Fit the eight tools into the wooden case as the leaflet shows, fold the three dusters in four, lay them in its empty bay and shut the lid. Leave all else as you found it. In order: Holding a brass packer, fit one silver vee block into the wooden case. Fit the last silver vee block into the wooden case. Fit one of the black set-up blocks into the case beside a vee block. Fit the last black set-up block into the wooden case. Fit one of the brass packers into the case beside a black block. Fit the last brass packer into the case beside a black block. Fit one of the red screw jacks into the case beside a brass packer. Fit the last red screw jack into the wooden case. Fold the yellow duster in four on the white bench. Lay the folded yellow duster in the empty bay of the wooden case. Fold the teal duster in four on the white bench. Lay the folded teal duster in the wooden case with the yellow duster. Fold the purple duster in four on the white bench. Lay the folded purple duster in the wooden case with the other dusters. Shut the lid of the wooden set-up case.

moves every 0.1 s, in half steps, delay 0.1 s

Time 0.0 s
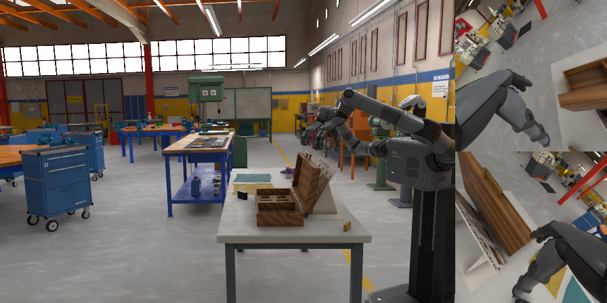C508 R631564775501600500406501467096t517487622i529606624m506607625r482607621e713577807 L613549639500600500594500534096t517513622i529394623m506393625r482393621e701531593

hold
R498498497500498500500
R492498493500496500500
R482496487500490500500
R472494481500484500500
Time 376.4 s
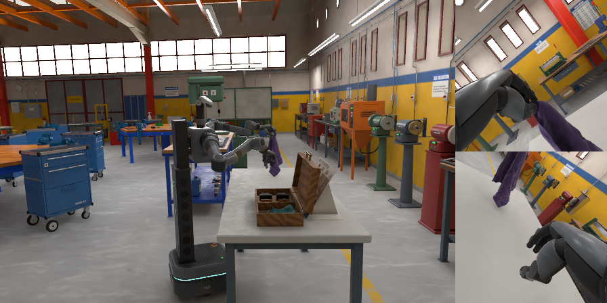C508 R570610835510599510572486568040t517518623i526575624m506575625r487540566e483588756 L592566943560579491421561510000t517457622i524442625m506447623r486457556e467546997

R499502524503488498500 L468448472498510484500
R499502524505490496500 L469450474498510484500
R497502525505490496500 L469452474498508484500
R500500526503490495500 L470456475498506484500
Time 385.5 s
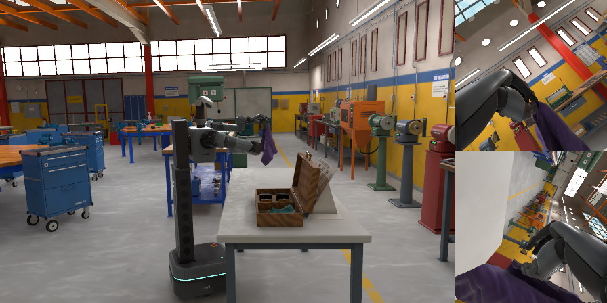C508 R552592934595531502498500600027t517525623i526569625m506569624r487540567e544576827 L577541929579557478445582515000t517457621i524442625m506447623r486457556e457548999

R500498500
hold
hold
R504500499
R507502499
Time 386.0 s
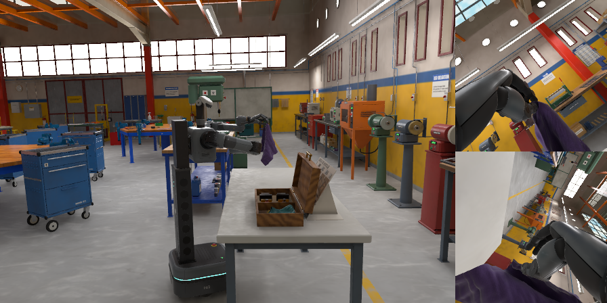C508 R553592934595531503497500600027t517525623i526569625m506569624r487540567e544576827 L577541929579557478445582515000t517457621i524442625m506447623r486457556e457549999

R514504499
R520504499
R523504500
R524506498
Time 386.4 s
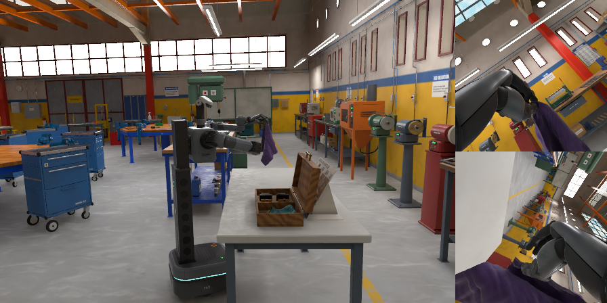C508 R556593934595531502497500600027t517525623i526569625m506569624r487540567e544576826 L577541929579557478445582515000t517457621i524442625m506447623r486457556e457549999

R524506498
R526506500
R526504500
R523504500
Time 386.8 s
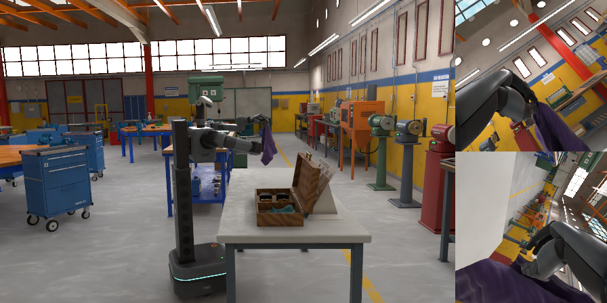C508 R562594934595531502497500600027t517525623i526569625m506569624r487540567e544576824 L577541929579557478445582515000t517457621i524442625m506447623r486457556e457549999

R523506500
R522506498
R517502499
R510500500
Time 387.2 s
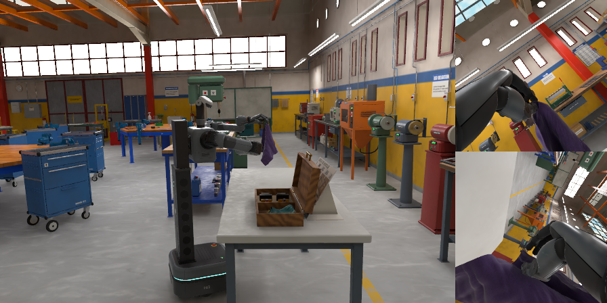C508 R566596934595531502497500600027t517525623i526569625m506569624r487540567e544576822 L577541929579557478445582515000t517457621i524442625m506447623r486457556e457549999

hold
R500500500
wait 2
Rt500502500i500498500
Rt500509498i500495499m500496499r500500498
Rt500503500i500496500m500496500r500499500
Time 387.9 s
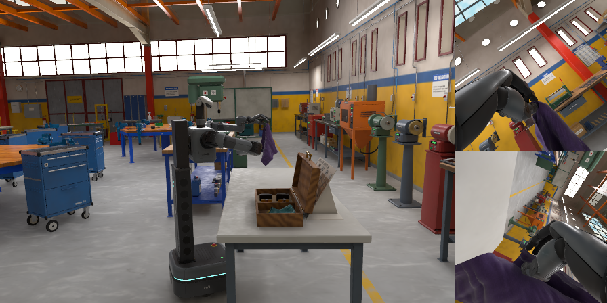C508 R567596934595531502497500600027t517525623i526569625m506569624r487540567e544576822 L577541929579557478445582515000t517457621i524442625m506447623r486457556e457549999

R500500500t500506499i500496499m500497499r500500499
Rt500497501i500499500m500500501r500500501
Rt500503500i500497500m500498500
Rt501509498i500495499m500495499r500500498
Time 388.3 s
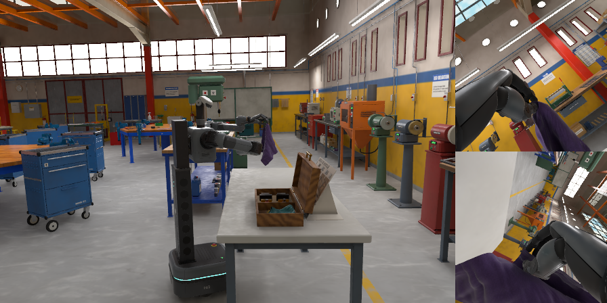C508 R567596934595531502497500600018t517530623i525564624m506566624r487540566e544576822 L577541929579557478445582515000t517457621i524442625m506447623r486457556e457549999

Rt500499500i500501500m500500501r500500501
Rt500506498i500497499m500497499r500500499
Rt499495502i500502501m500501501r500500501
Rt500502500i500499500m500498499
Rt500496502i500501501m500500501r500500501
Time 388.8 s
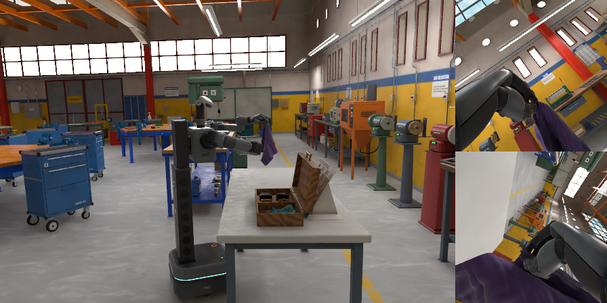C508 R567596934595531502497500600012t517534623i525562624m506562624r487540566e544576822 L577541929579557478445582515000t517457621i524442625m506447623r486457556e457549999

Rt500503501i500496501m500496501
hold
Rt500505500i499494500m500495500
Rt500506500i499493500m500494500
Rt500505500i499493500m500494500
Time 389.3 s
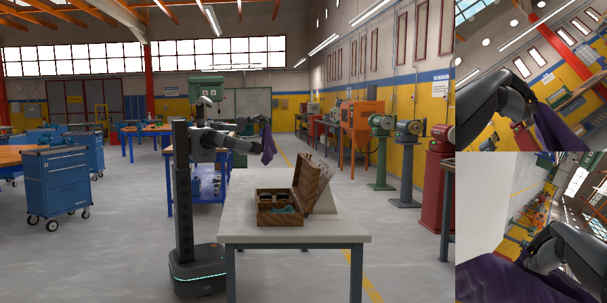C508 R567596934595531502497500600004t517536624i524557625m506558625r487540567e544576822 L577541929579557478445582515000t517457621i524442625m506447623r486457556e457549999

Rt500505500m500494500
Rt500506499i499493498m500494499
Rt500507499m500494499
Rt501509497i499493498m500496498
